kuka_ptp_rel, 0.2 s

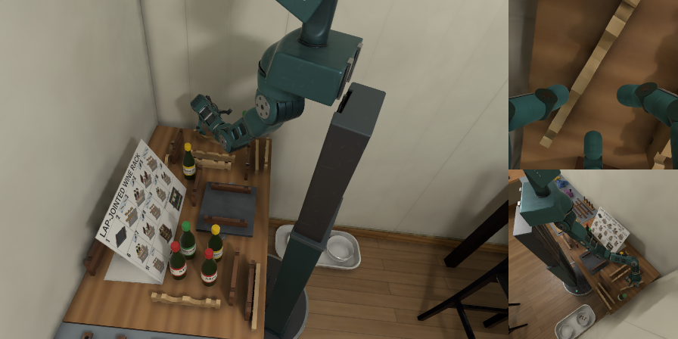R joints 30 31 64 -40 -67 -120, 496 -339 79, 1 -14 -99, -12 98 -14, 50, tips 0 -34 153, 29 17 153, -29 17 153. Torso joints 773. Base. Camera -125 669 1026, 25 -66 -71, -89 -44 10

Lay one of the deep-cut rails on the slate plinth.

PTP_REL {A1 0.09, A2 0.16, A3 -2.47, A4 -3.69, A5 3.18, A6 3.07}
GRIP(50.2)
